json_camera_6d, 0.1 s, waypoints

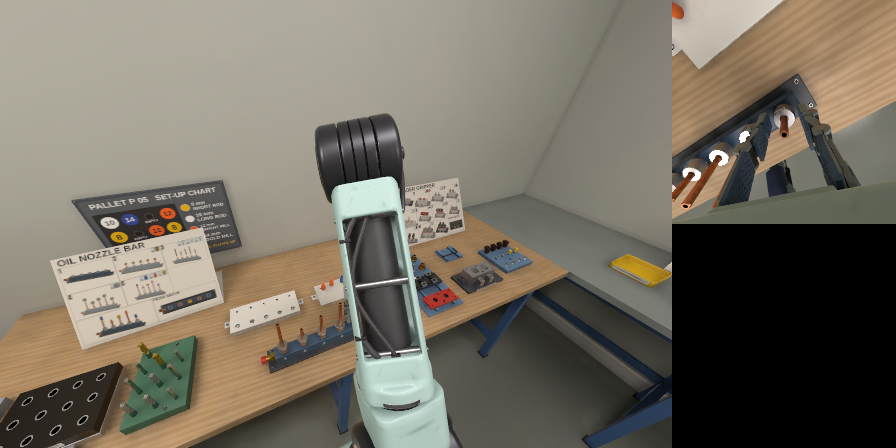R 69 302 740, 0 83 56, 100 -3 5, 42. Base. Camera 739, 0 -83 -55
{"arm": {"position": [0.069, 0.302, 0.740], "rotation": [-0.062, -0.557, 0.828, 0.998, -0.035, 0.051], "gripper": 0.042}, "base": [0.000, 0.000, 0.000]}

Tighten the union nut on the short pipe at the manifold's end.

{"arm": {"position": [0.070, 0.302, 0.740], "rotation": [-0.689, -0.406, 0.600, 0.724, -0.383, 0.573], "gripper": 0.042}, "base": [0.000, 0.000, 0.000]}
